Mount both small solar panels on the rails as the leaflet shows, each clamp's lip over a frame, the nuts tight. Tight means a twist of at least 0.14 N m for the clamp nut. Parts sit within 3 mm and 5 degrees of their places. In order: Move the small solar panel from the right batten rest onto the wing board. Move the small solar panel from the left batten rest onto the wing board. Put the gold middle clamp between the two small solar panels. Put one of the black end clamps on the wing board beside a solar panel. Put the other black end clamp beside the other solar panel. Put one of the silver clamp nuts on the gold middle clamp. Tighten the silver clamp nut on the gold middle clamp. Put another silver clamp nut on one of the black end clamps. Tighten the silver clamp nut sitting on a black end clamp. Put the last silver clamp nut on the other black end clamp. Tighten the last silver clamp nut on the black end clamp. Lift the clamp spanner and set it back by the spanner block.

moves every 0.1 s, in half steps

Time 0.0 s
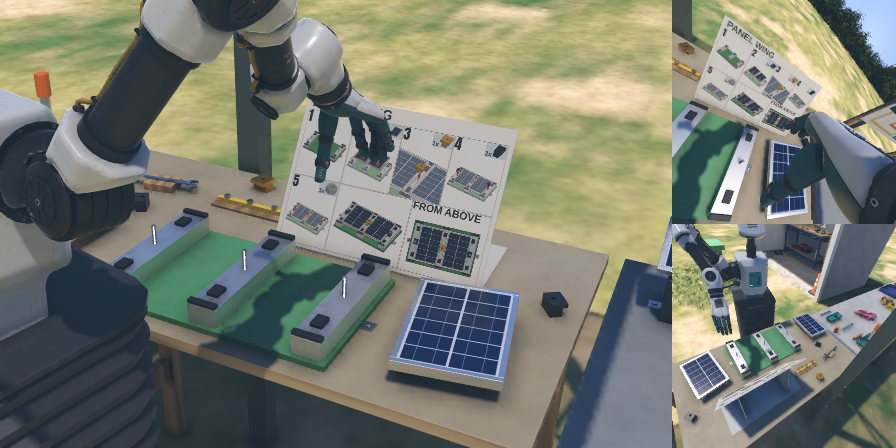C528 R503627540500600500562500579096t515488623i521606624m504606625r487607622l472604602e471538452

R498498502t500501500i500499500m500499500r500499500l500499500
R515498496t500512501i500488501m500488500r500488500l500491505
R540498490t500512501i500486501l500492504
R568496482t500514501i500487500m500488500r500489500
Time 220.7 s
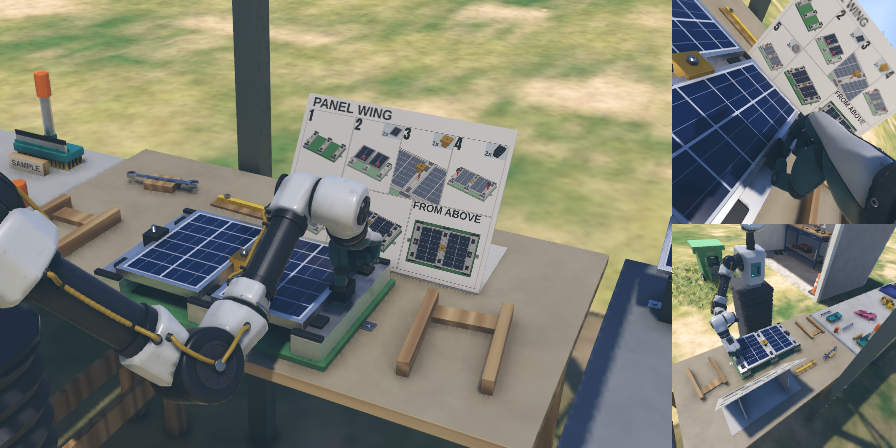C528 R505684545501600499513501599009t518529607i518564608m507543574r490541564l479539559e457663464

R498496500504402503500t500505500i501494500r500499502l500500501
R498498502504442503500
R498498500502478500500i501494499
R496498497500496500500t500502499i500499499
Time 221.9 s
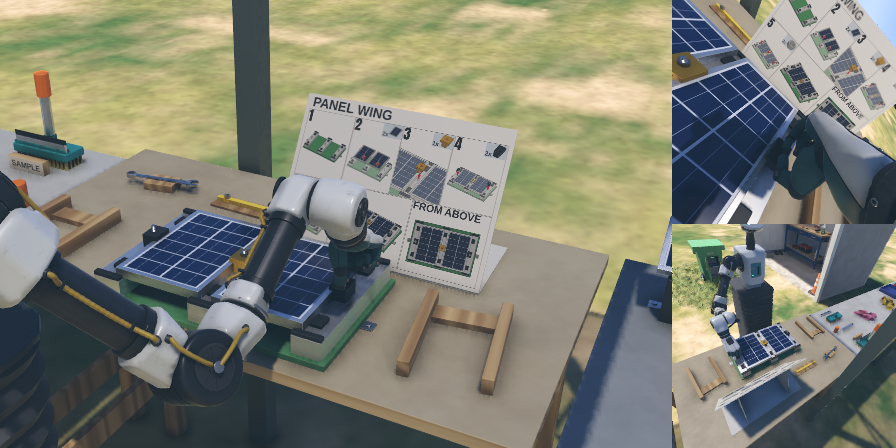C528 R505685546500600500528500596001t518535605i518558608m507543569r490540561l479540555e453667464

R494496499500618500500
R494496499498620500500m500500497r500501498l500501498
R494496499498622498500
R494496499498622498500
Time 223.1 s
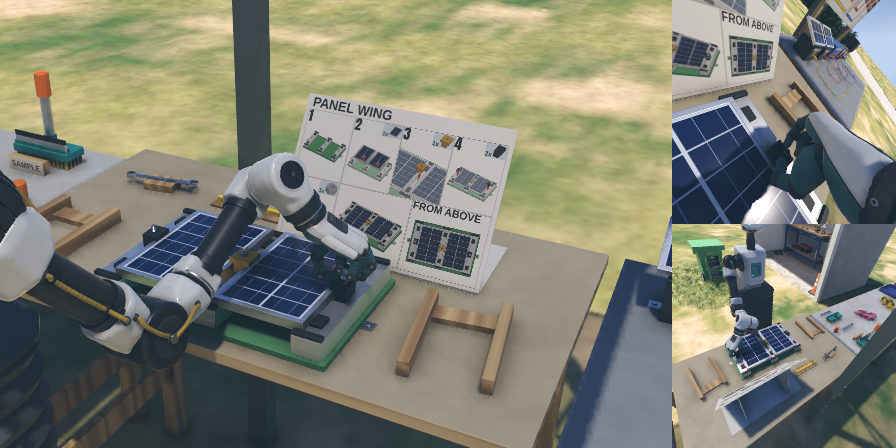C528 R505685546500600500600500507009t518529606i518563608m507544565r491540558l478541553e435671487

R501494496500378500500m500500506r499501505l500500503
R498496498500378500500t499500501m500500506l501498505
R498494502502380500500m500500505r500500504l501498503
R498496502502380500500r500499503l501499503
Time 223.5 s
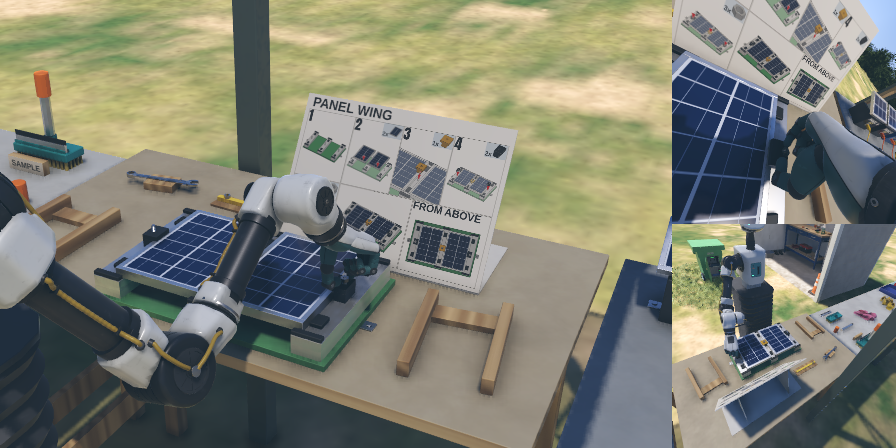C528 R505685545500600499563501577009t518530606i518564608m507543572r490541563l479539558e447670469

R498494502502382502500r500500502
R498494500502384502500r500500502
R498494502504386503500r500500501
R496496501504408501500t500505500i500495500
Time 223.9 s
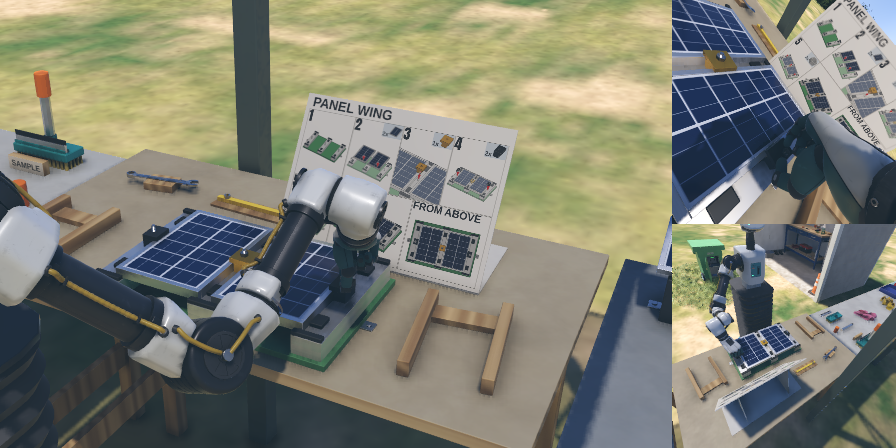C528 R505685546500600499490501600009t517530607i518564608m507543574r490540566l479539559e459660466

R496496501504448501500
Ri500494500
Rt500498500i500494500
Rt500498499i500499499
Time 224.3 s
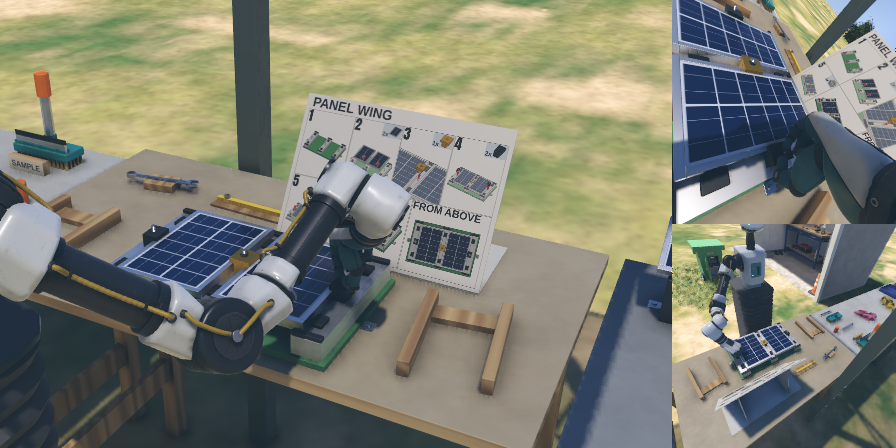C528 R505685546500600501468499595003t517533607i518559609m507543574r490540566l479539559e461657469

Rt501501498i501497497m499500499r500500499
Rt501505497i501495496m500500497r500500497l500500497
R498496498t501504498
Rt500503499i500496499m500500497r500500497
R498496498500506500500i501496499m500500497r500500497l501500498
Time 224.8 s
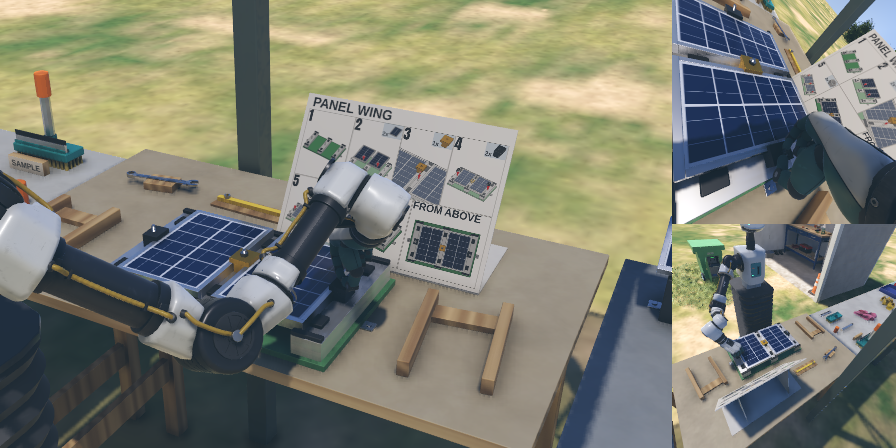C528 R505685546500600501468500595002t518534606i518558608m507543571r490540563l479539557e461657469

R498496498498542500500m500500497l501501498
R498496498498582500500i501495498m500500497r500500497l500501498
R496498497500608500500m500500497r500500497l500500498
R496498497502614500500t500503498i500494497m500500497r500501497l500500498
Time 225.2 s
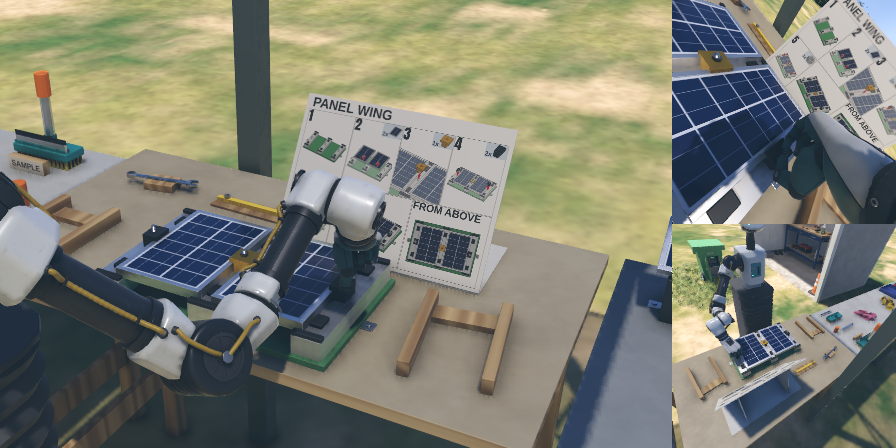C528 R505685546500600500513500599002t518534606i519558608m507544567r490540559l479540554e457663464

R494498497500616500500t500504498i501493496m500500497l500501498
R496496497500618500500t501505498m500501498
R494496499498618500500i502492496m500501498r500501499l500501499
R494496499498620500500l500501499
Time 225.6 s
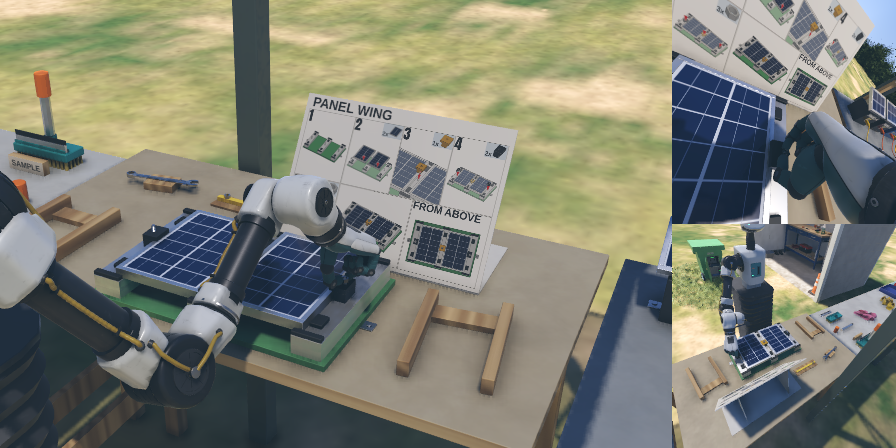C528 R505685545499600501580500560002t518534606i519558608m507544564r490541557l478541552e443672472

R494496499498622500500i501493496m500501499r499501499
R494498499498622500500
R494496499498594500500t500502499i500497498
R494494501498550500500t500499500i501500500m500499500r501500500
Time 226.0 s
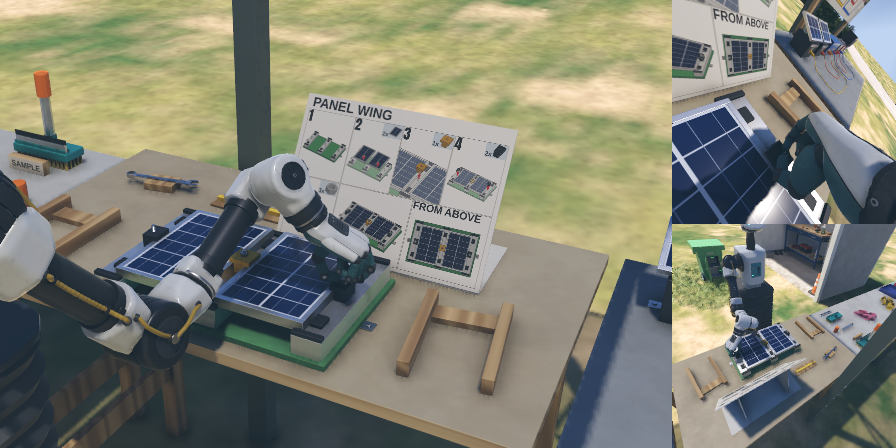C528 R505685545499600502600501493002t518534606i518557608m507545563r490542557l478542551e434669490

R494492499t500497500i500502500
Rt500495500i500504500
R496492499498472500500
R498496500500428500500t500499500
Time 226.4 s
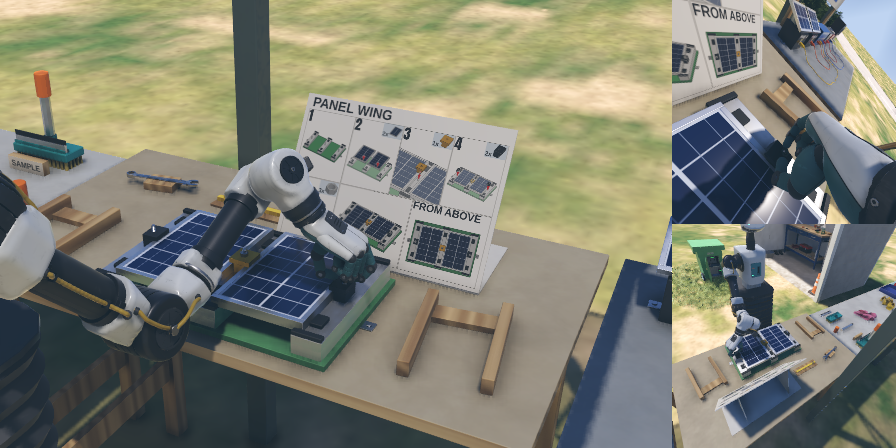C528 R504684545500600501599500486009t518529606i518562608m507544563r491542557l478542551e433668491

R500496498500392500500
R503496496500378500500i500502500m500500503r500499502l500499501
R500494498500378498500
R500496500502380500500m500500506r500498503l501498505
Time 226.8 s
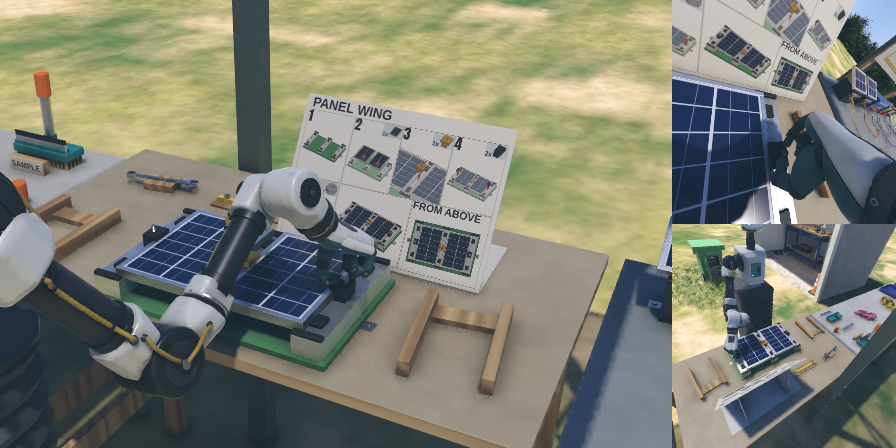C528 R505684545500600499581500558009t518530606i519564608m507544565r491541558l478541552e442672474

R498496500502380500500i499500500m500500506r499499505l500499504
R498494500502380500500m500500506r499500505l500499502
R498496500502384502500m500500505l500500502
R500496500502386502500r500500502
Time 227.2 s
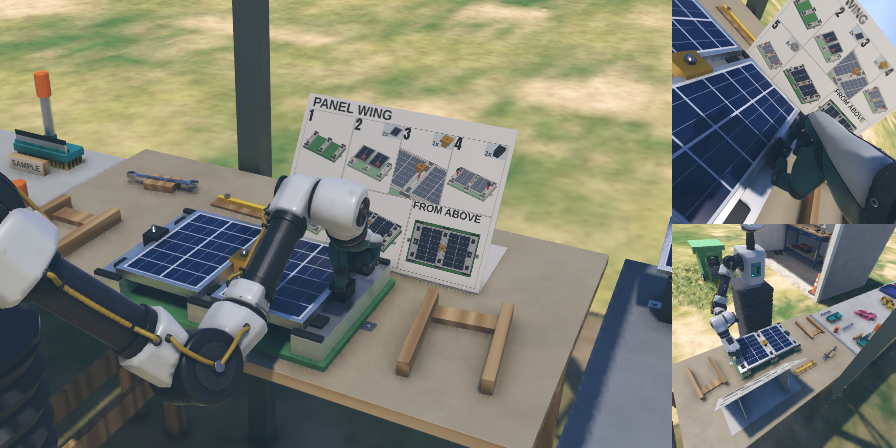C528 R505685545501600499524501597009t518530606i518564608m507544571r490540563l478540556e456664464

R498496500502400502500t500505501i501495500r500500503l501499504
R498496502502436500500
R496496499502472500500t500504500i501495499
Ri500500499
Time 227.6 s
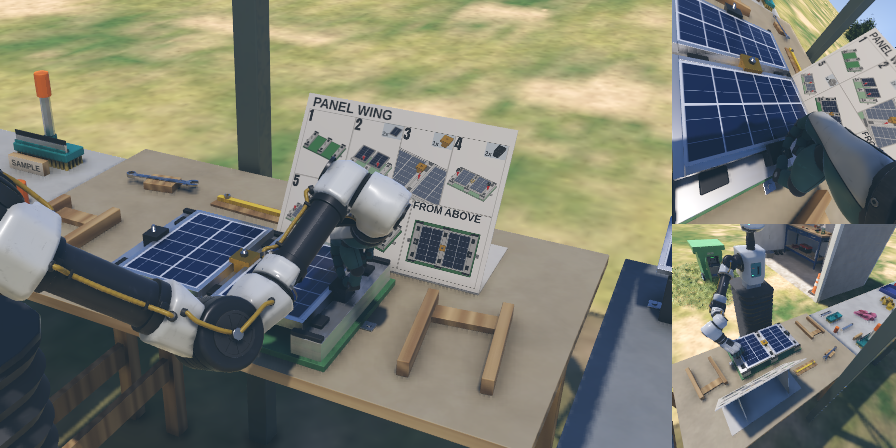C528 R506685546501600500468501595003t518534607i518560608m507544574r490540566l479539560e461657470

Rt500499499i500498499r500500499
R498496498t500501498i500495498m500500498r500500497l500501498
R498496500500514500500t501503498i501493497m500500497l501500497
R498498498498552500500t500504498i501493497m500500497r500500497l501500497
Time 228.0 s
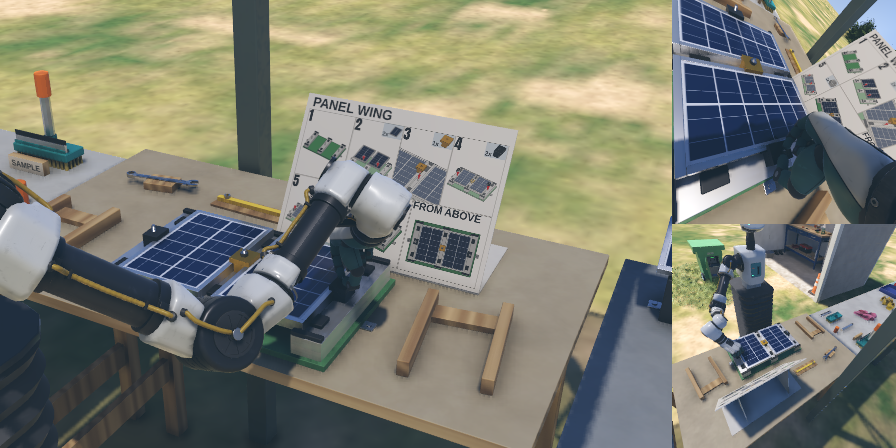C528 R505685546500600500469500595002t518534605i518559608m507544572r490540564l479539558e461657469

R499496496498588500500i501494497m500500497r500500497l501500497
R497496495500610500500m500500497r500500497
R496496497502616500500t501503498m500500497r500500497l500500498
R496496497500618498500m500500497r500500497l500500498
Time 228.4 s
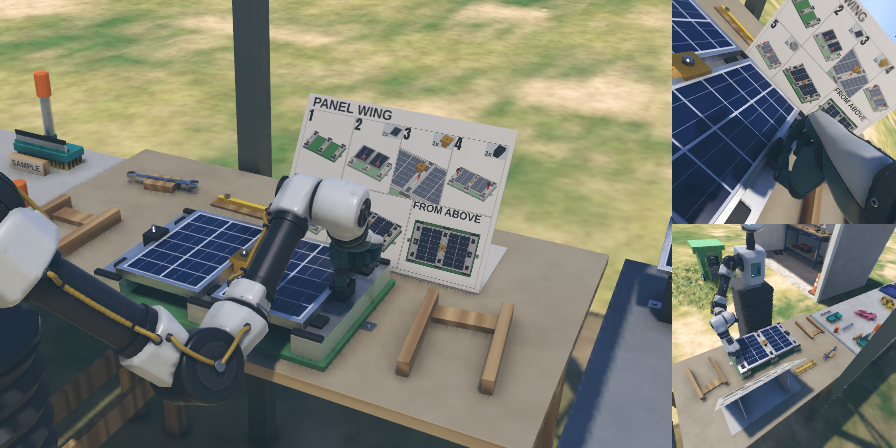C528 R505685545499600499535501594001t517535605i518559608m507544568r490540561l479539555e454666464

R496496497500618498500m500500497l500500498
R496496499498620498500t500505499i501492497m500500497r500501497l500501498
R496496499498622498500m500500497
R496496499498624500500m500501498l500501499
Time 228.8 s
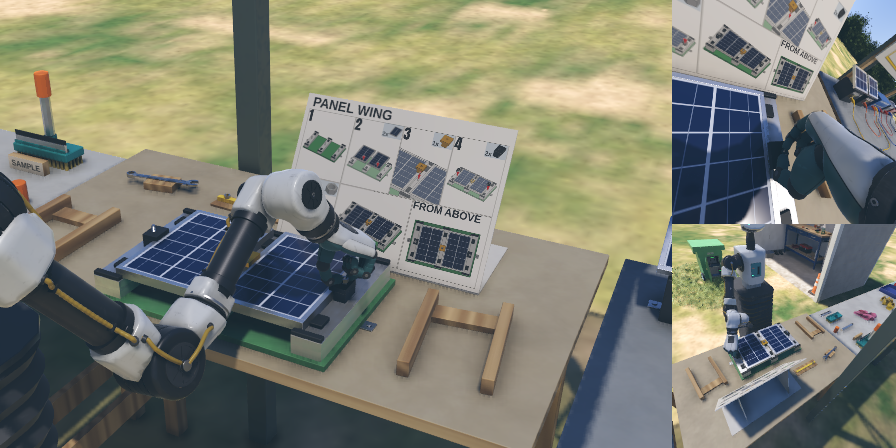C528 R505685545499600500587501549001t518535605i518558608m507544565r490540558l479540553e439672478

R494496499498620500500i501494497r500501499
R494496499498586498500t500502499i500498499
R496494499498542498500t500499500i500501500m500499501r500500501
Rt501497500i500503500r500499501
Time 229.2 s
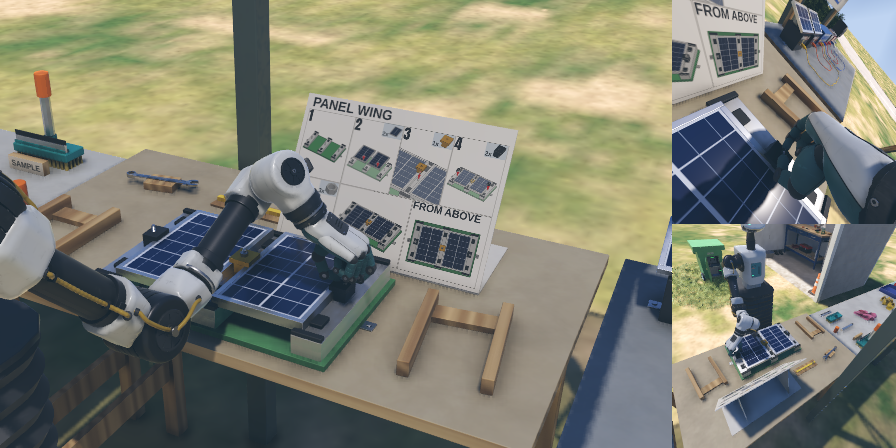C528 R505685545500600501598500482003t517534606i518558608m507545563r490541557l479541552e434668491

R498492500498500500500t500495500i499504500
R498494500498464500500
R498496500500418500500t500499500i500503500m500500503r500500502l500499502
R498498498500386500500i500502499m500500506r500500504l500499503
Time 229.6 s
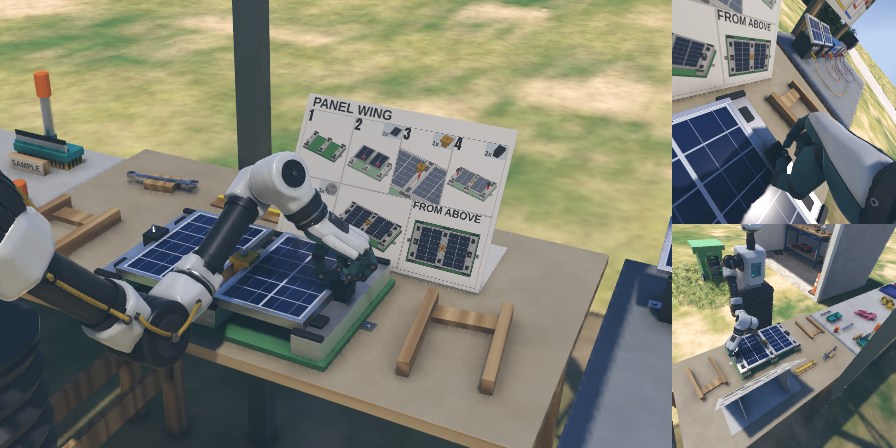C528 R505685545499600500600501505009t518529606i518563608m507544565r491540558l479540552e435670487

R498494498502376500500m500500506r500499504
R498494500502378500500m499500506r500498503l501499505
R498494500502380500500r500500502
R498496502502382500500m500500503r500500502l500500504
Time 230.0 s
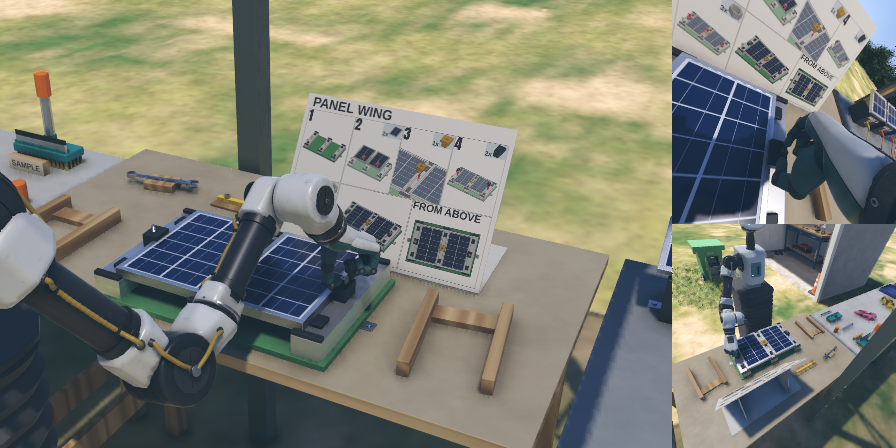C528 R505685545500600499565501576009t518530606i518564608m506543572r491539563l479539558e447670469

R498494502502382500500
R498496500502384502500r500500502
R498494500502386502500
R498496500502406502500t500505500i501495500r499501502
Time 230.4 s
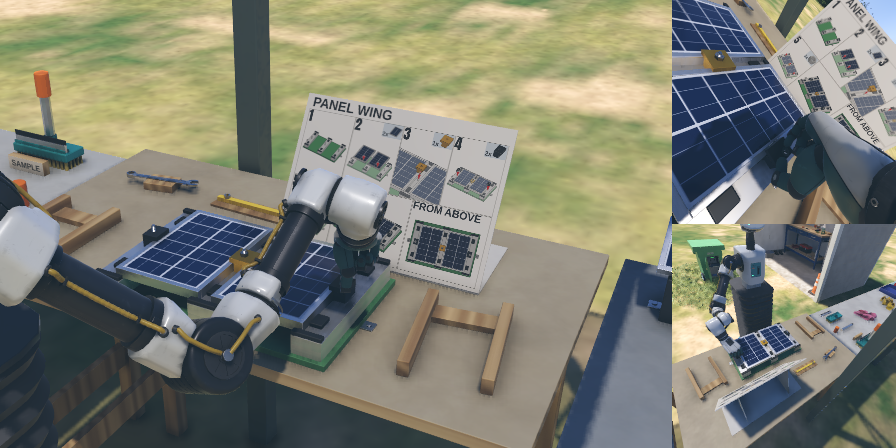C528 R505685545500600498501502600009t518530606i518564608m507544574r491539565l478539560e459660466

R498496502504444501500
R496498499502478500500i500495500
R496496497i500501500
Rt500499500i500498499
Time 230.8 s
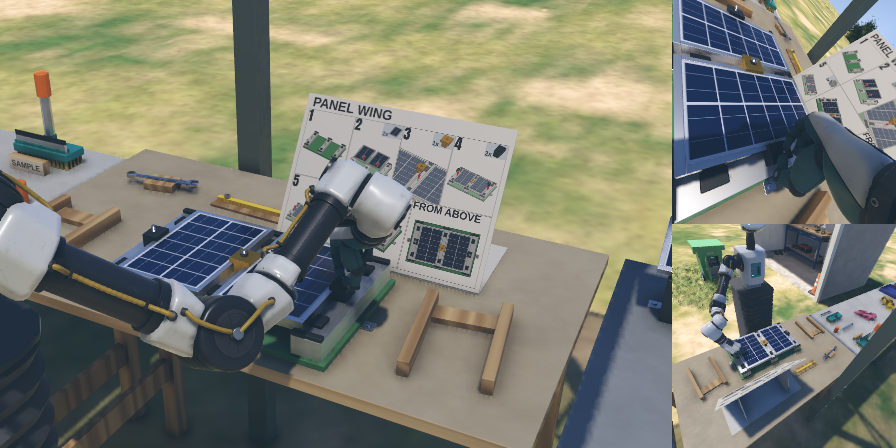C528 R505685546500600500467500594003t518534606i518560608m507544574r490540566l478539560e461656470

Rt500501498i501495497m500500498r500500497l501500498
Rt501504497i501492496m500500497
Rt501503498i501494497m500500497r500500497l501500497
Rm500500497r500500497
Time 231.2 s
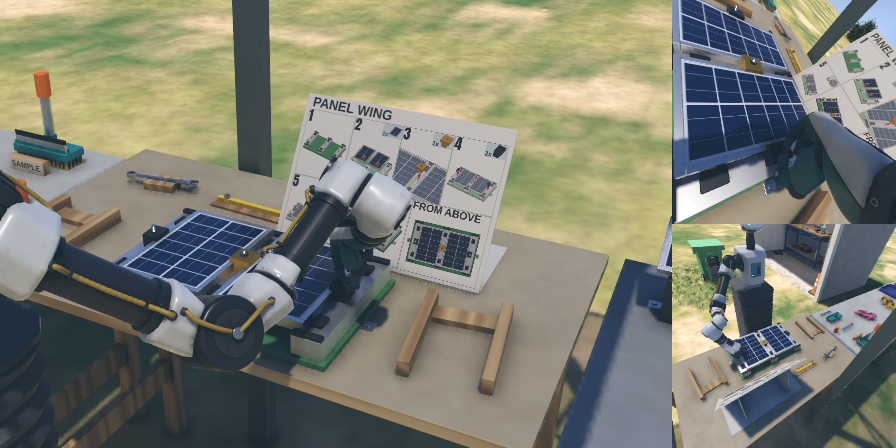C528 R505685546500600500467500594002t518535605i518559607m507544571r490540563l479539557e461656470

R498494498500506500500t500503499m500500497r500500497l501500497
R498496498500540500500t500505498i501493497m500500497r500500497
R499496496500578500500m500500497r500500497l500500498
R497496495500606498500m500500497r500501497l500500498
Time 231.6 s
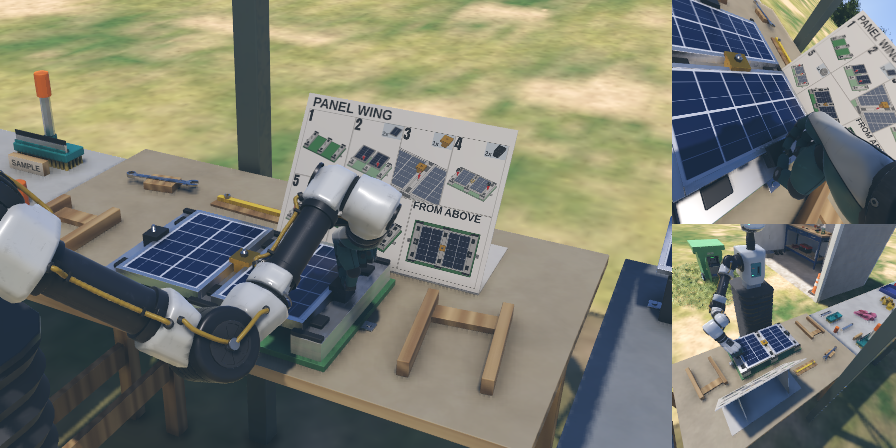C528 R505685546500600499491501600001t518535605i518559607m507544567r490540560l479539554e459660466

R496496497500614498500m500500497l500500498
R496496497500616498500m500500497r500501498l500501498
R496496499500616498500m500501498r500501498
R496496499500620498500i501493497m500501498l500501499
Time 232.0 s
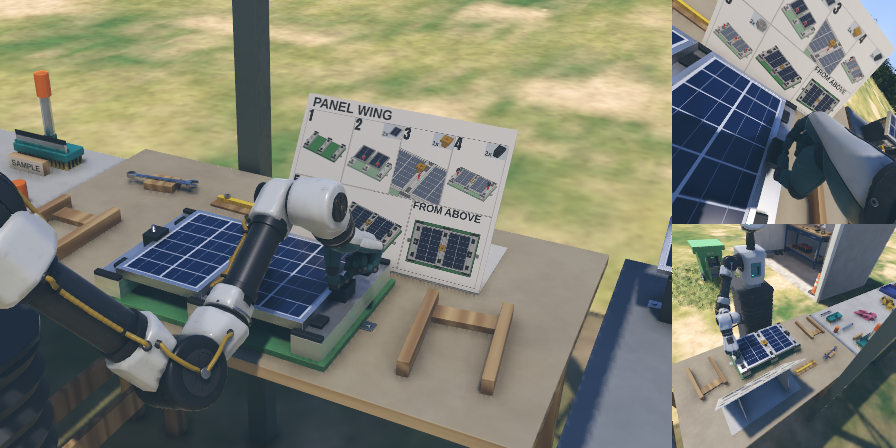C528 R505685545499600500556501583001t518535605i518559608m507544564r490541557l478540552e447670468

R494496499498620498500r500501499l500501499
R494496499498624498500
R496496499498622498500
R496494501498598498500t500503499i500497498
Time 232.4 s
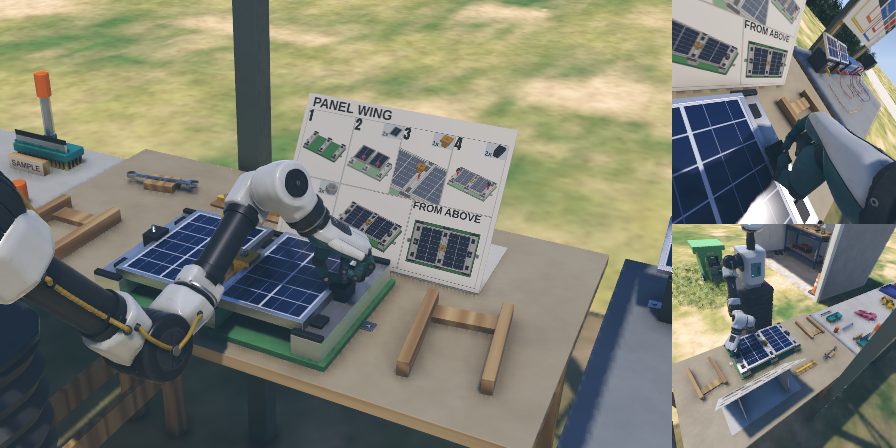C528 R505685545500600501600500505002t518535605i518558608m507545563r490542556l478541551e435671486

R496494501498554500500t500501500i500501500
R498492500498518500500t500498501i500502500
R498490498t501495500i500504499
R498492500498476500500t501496500
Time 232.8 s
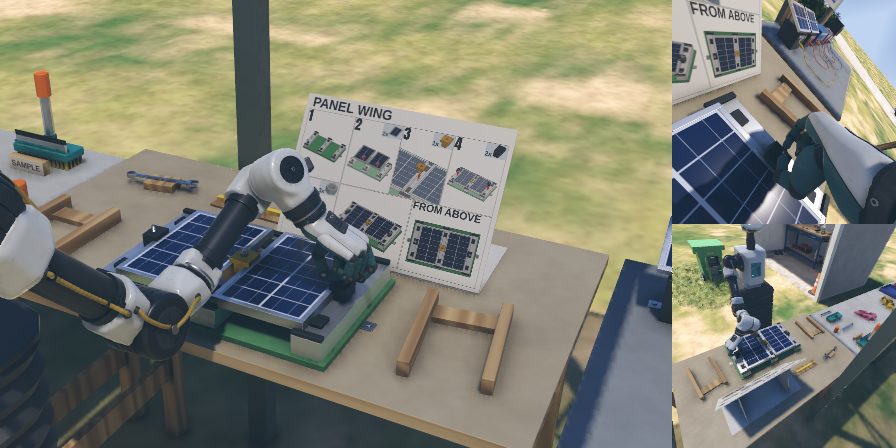C528 R505684545500600500598500481005t518532606i518561608m507545563r490542556l478541551e434668492

R498496500500432502500t500498499i499503500m500500501r500500501l500499501
R498498498500394502500t499500500m500499505r500498503
R499496496500378500500m500498507r500499506l501498505
R498494500502378500500t500500501m500499507l501499504
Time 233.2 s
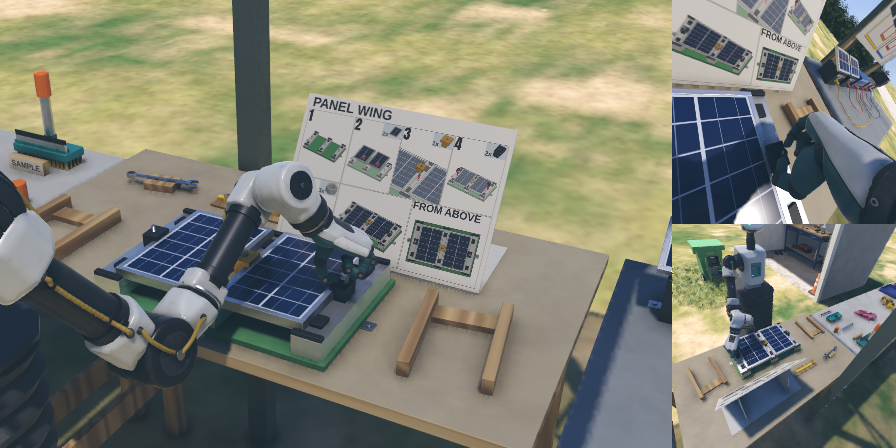C528 R505684545500600499596501529008t517530605i518563608m507544566r490540558l478540552e439672479

R498496502502380500500m500500506r500500503
R498494502502380502500r500500502l500500502
R498494502502382502500m500500503r500500502
R498494502502384502500l500500502
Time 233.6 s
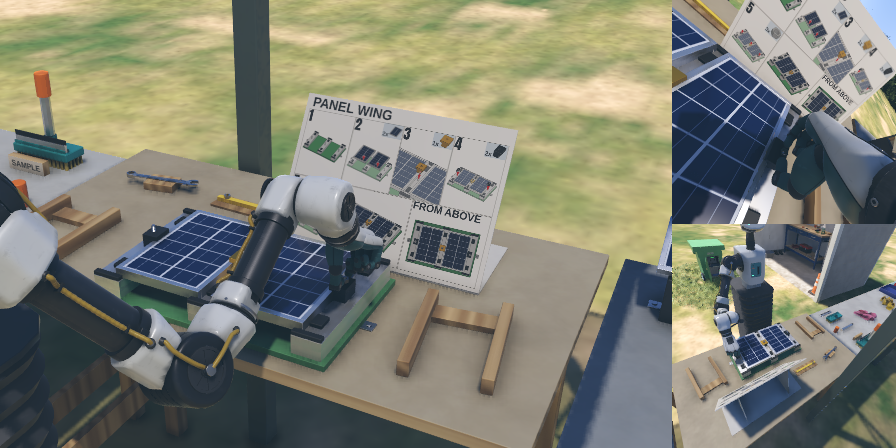C528 R505684545500600498535501594008t518530606i518564608m507543573r490540563l478539557e453666465

R498496500502386502500r500500502
R498496500504396503500t500505500i501495500r500500502l500500502
R498496502504434503500
R496498499504472503500i501495500
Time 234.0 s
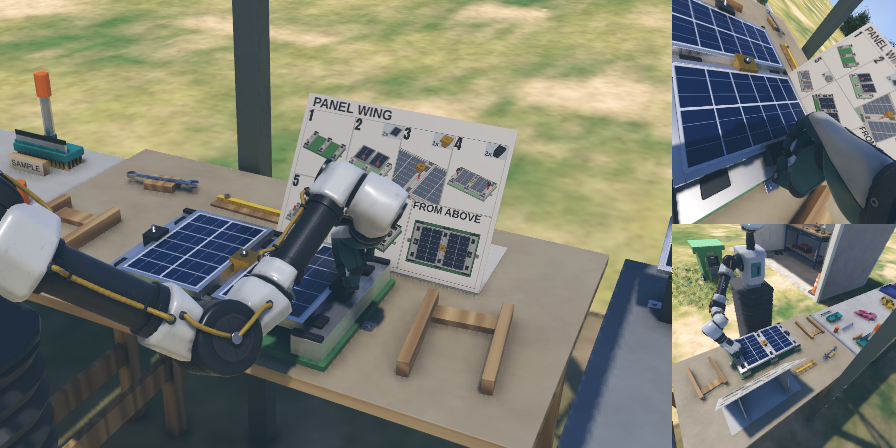C528 R506685546500600500471500596003t518534606i518561608m507543574r490540566l478539559e461657469

Rt500502500i500501500
Rt500499499i500498499
Rt501501498i501495497m500500498r500500498l501500498
R498498500500510500500t501503498i501493497m500500497r500500497
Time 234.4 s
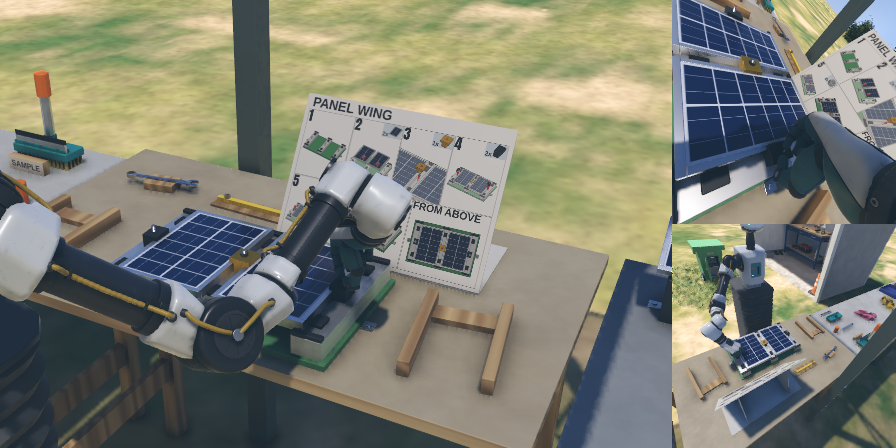C528 R505685546499600500468499595003t518534606i518561608m507543574r490540565l478539559e461657469

R498498498498546498500t501502498i501494497m500500497l501501497
R497496495498586498500t500503498i501494497m500500497r500500497
R497496495500608498500t500504498i501494497m500500497r500500497l500500498
R496496497502616500500m500500497l500500498
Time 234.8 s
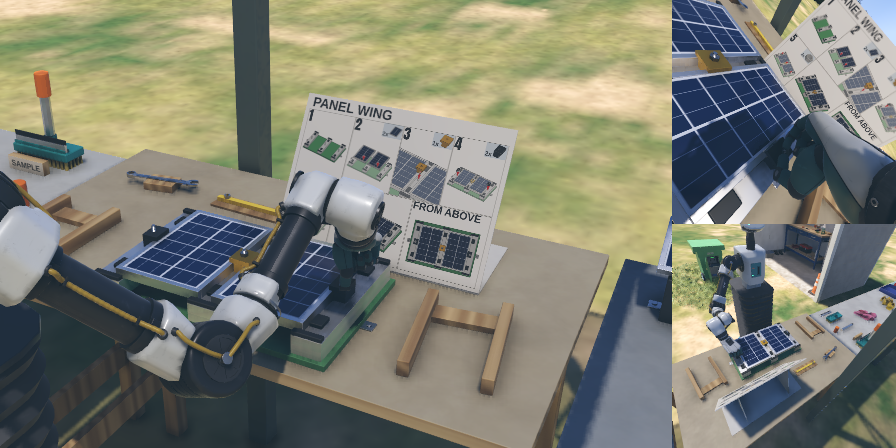C528 R505685545500600499515501599001t518535604i519559608m507543569r491540562l479540556e456664463

R496496499500616500500t500505499i501492496m500500497r500500497l500500498
R496496499500618498500m500500497l500501498
R496496499498620498500m500500497r499501497l500501498
R496496499498620498500m500500497l500501498
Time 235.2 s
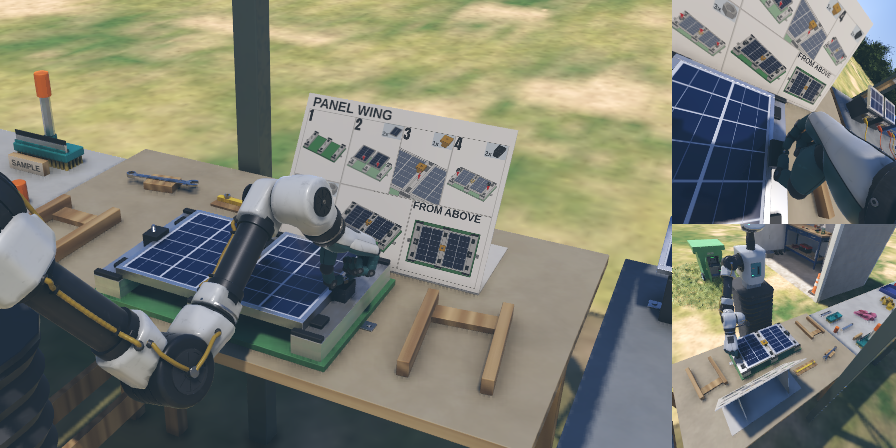C528 R505685545500600501581500559001t518535605i518558608m507543566r490541558l479541553e442672473

R496496499498622500500m500501498l500501498
R496496499498622500500t501505498i501494497r500501499
R496494501498590498500t500502499i500497499l501500500
R496492501498546498500t500499500i500501500m500499501r500500501l500499501
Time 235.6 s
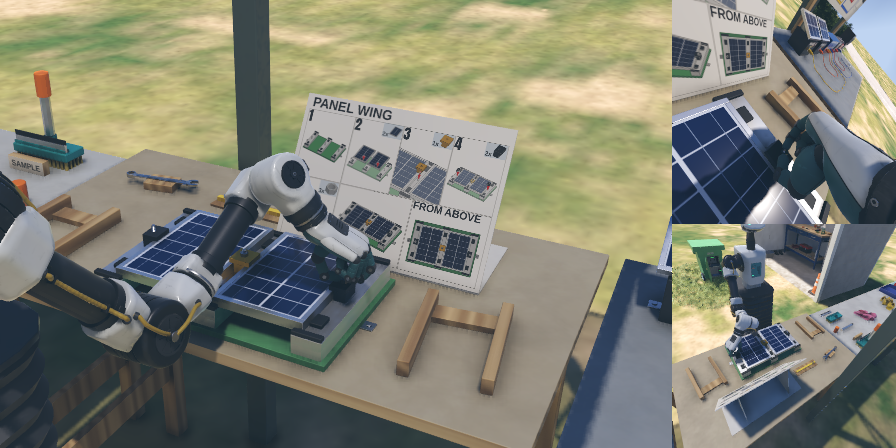C528 R505685545500600501599500486002t517535605i518558608m507544564r490542557l478542551e434669491

R496492499t500497501i500503500
R498492498t500495501i500504499
R498494500500468500500
R498496500500422500500t500499500i499503500m500500503r500500502l501500502
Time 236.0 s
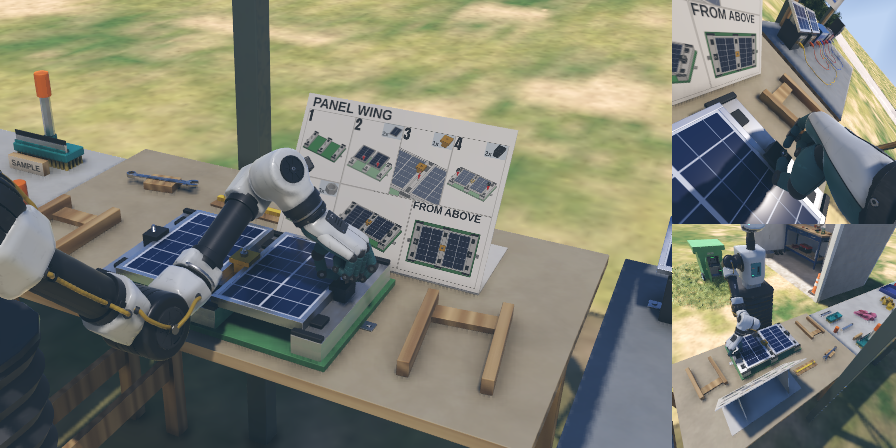C528 R505684545500600500599500486008t517530606i518562608m507543565r490541558l478541552e434668491

R498496498500388500500m500500506r500499504l500500503
R499494496500378500500i500501500m500500506r500499504l500499503
R500494500500378500500m499501506r500500504l500500503
R498496502502380500500r500501503
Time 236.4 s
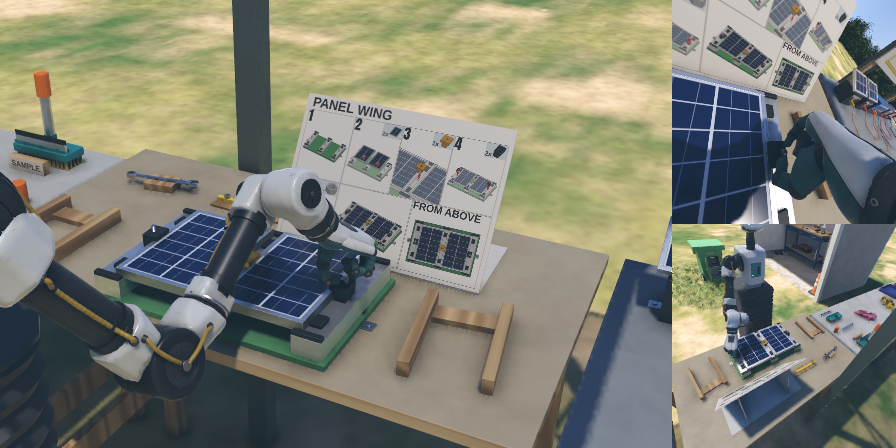C528 R505684545500600499586500551008t517531606i518564608m507543571r490540562l478540556e443672474

R498496502502382500500t500499500r500500502l501500502
R498494500502382502500m500500501r500500502
R498496500502382502500l500500501
R498496502502386502500m500500501l500500501
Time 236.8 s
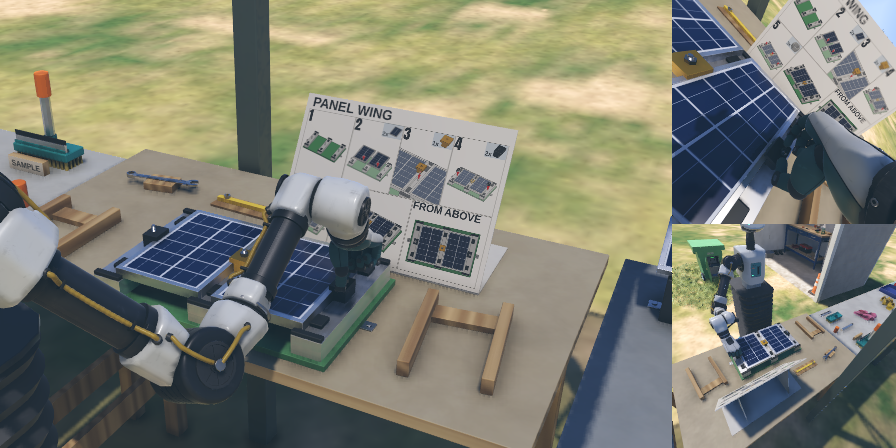C528 R505685545500600499514501599009t517530606i518564608m506543574r490541565l479540558e457663464

R498496502504402503500t500505500i500495500r500500501l500499502
R498496502504440503500
Ri500495500
R496498497500496500500i501495500
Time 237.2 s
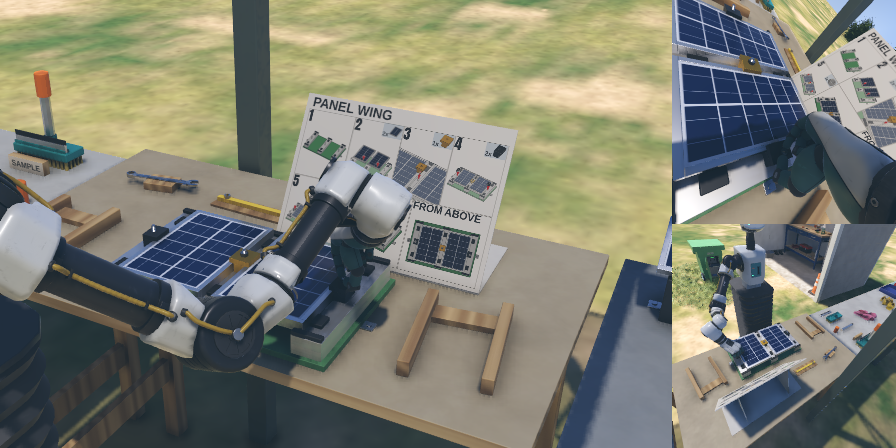C528 R506685546500600500468500595003t517534606i518560608m506543574r490541566l478539560e461656470

Rt500498500i500498499
Rt501501498i501496497m500500498r500500498l501500498
Rt501504497i501494495m500500497r500500497
Rm500500497l501500497
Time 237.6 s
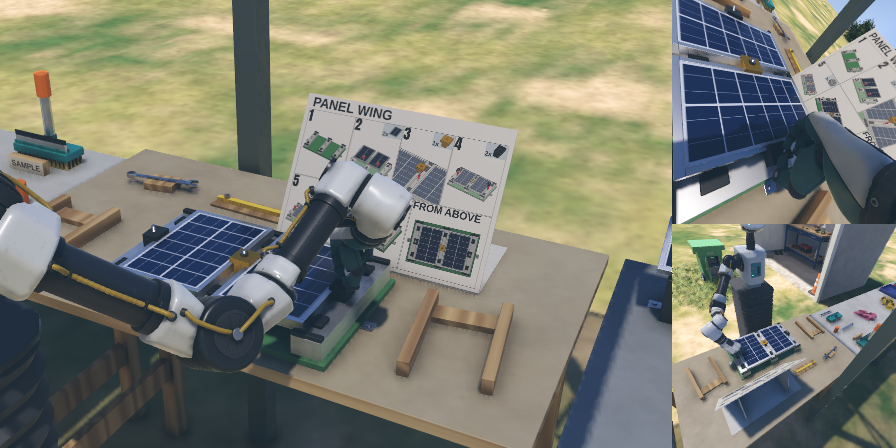C528 R505685546500600500468500595003t518534605i518560608m506543573r490541565l479539559e461657470

Rt500505499i501492497m500500497r500500497l501500497
R496494497500504500500t500505499m500500497r500500497
R498494498500534500500m500500497r500500497l501500498
R498496498500574498500t501505498i502492496m500500497r500500497l500500498
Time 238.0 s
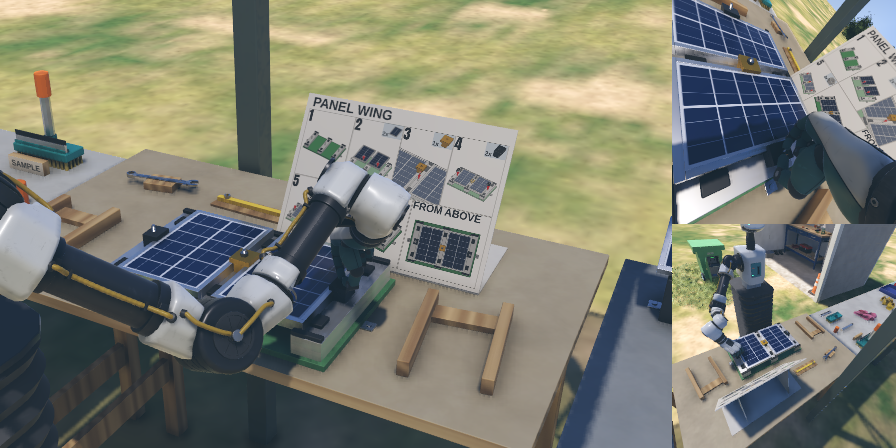C528 R505685546499600500470500595001t517535605i518559608m506544569r490540561l479539556e461658468

R497496495500604498500m500500497l500500498
R496496497500614498500m500500497r500501497l500500498
R496496497500616500500
R496496499500618500500m500501498l500501498
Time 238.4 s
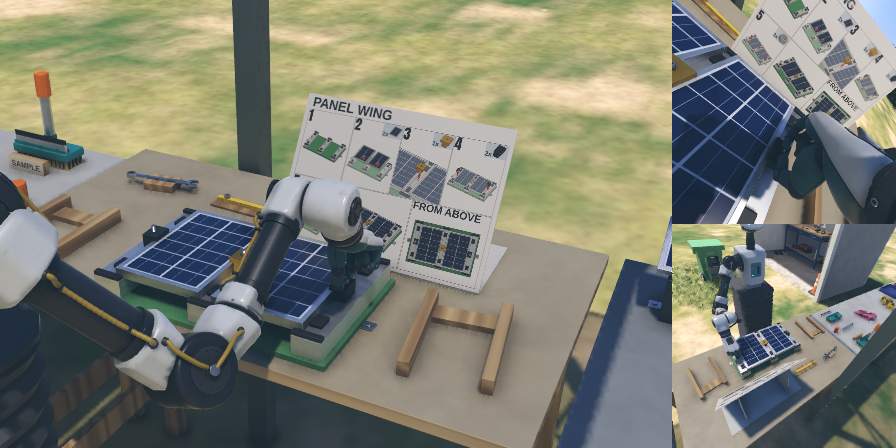C528 R505685545500600500537500593001t518535605i519558608m506544565r490541558l479539553e451668465

R496496499498620500500m500501498r499501498
R494496499498622498500
R494496499496622497500
R494496499496622497500r500502499l500501500
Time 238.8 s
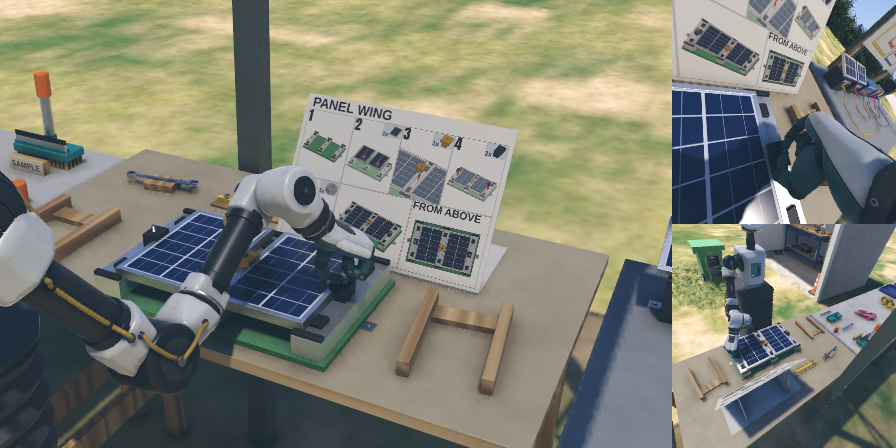C528 R505685545499600500593500537002t518535606i519558608m506545563r490542556l479540551e437672481

R494494501498602500500t500503499i500496498r500501500
R496494501498558500500t500501500i500499500r500499500l500499500
R496492499498520500500t500498500i500502500r500499500l500499500
R496492499498504500500t500495501i500504499
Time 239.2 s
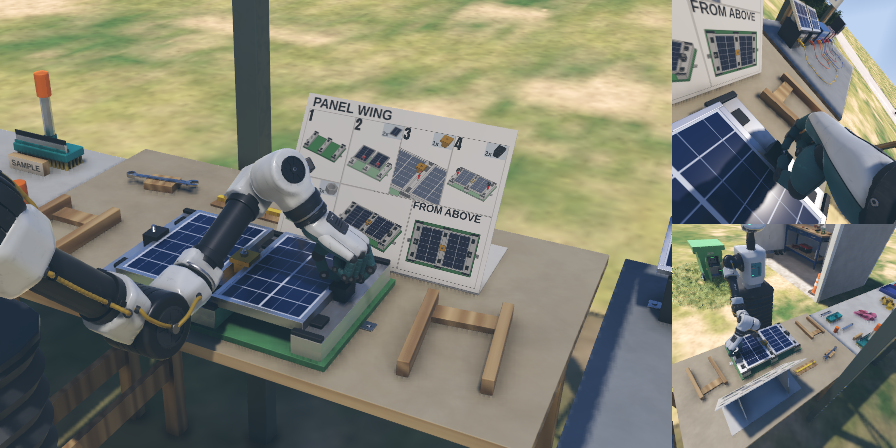C528 R505685545499600500598501481003t517534606i519559609m506545563r490542556l478540551e434667492

R498492500500480500500t500495500i500504499
R498494500500436500500t500498500
R500496498500396500500i499502500m500499505r500499504l501499502
R498496498502380500500m500498507r500499503l501499505
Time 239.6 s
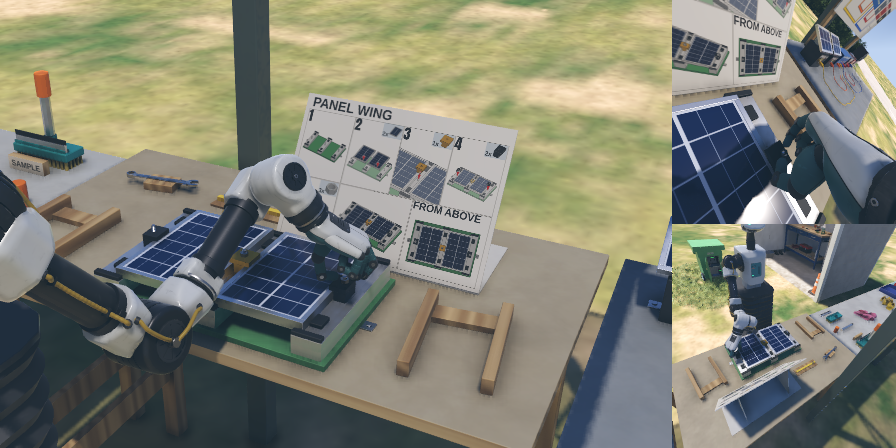C528 R505684545499600499599501516009t517530606i519563608m506544564r490541557l478540552e436671485

R498496498502378500500m500499507r500499507
R498496500502378500500m500500506
R498496502502380500500m500501504r500500504l500500502
R498494502502382500500r500500502
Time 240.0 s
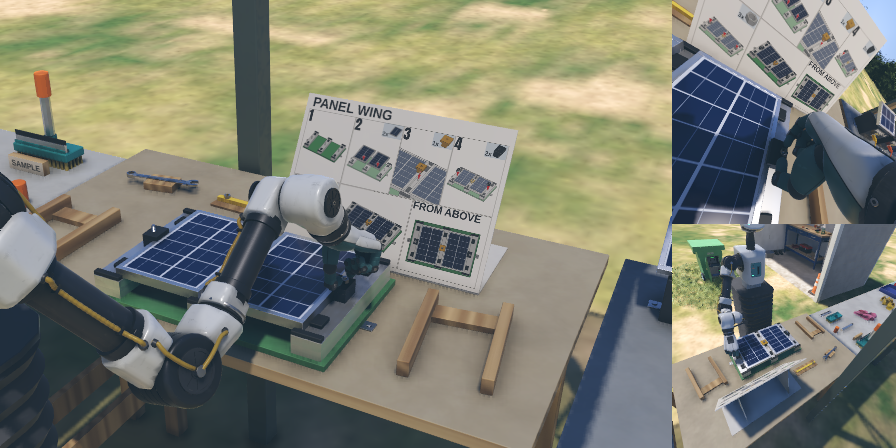C528 R505684545500600499555501583008t518530606i518564608m506543573r490540564l478539557e449669467

R498494500502384502500r500500502l501500502
R498494500504386503500m500500501
R498496502504394503500t500505501i500495500l500500502
R498498502504428501500
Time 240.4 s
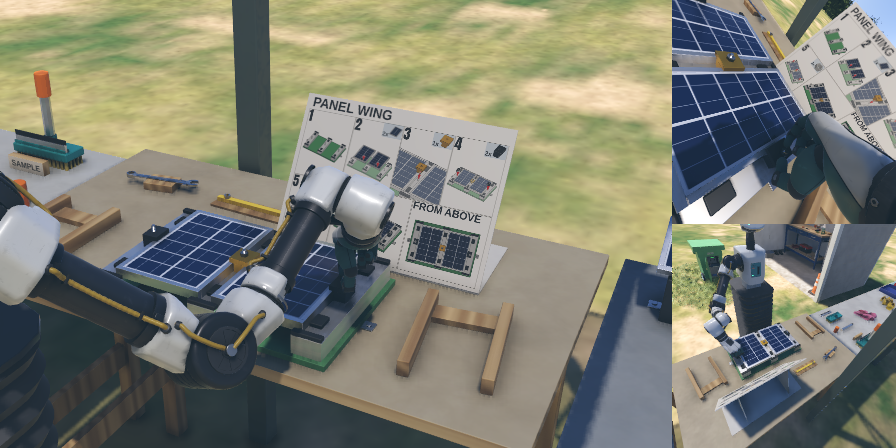C528 R505685545501600499483501598007t518531606i518563608m506543574r490540566l479539559e460659467

R498498502502466500500t500504500i500495500
Rt500500499i500499499
R496496497500498500500i500497498
Rt500503498i501495497m500500497r500500497l501501498
